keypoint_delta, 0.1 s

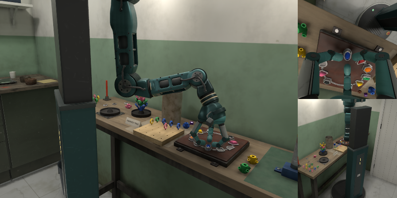R 227 366 715, 1 100 0, -64 1 76, 26, tips 0 -21 137, 19 11 137, -19 11 137. Base. Camera 1254, 1 27 96, 100 -3 0

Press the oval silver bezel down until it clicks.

R498499497494499506506499492t500504500i495497500m505497500 B500500500
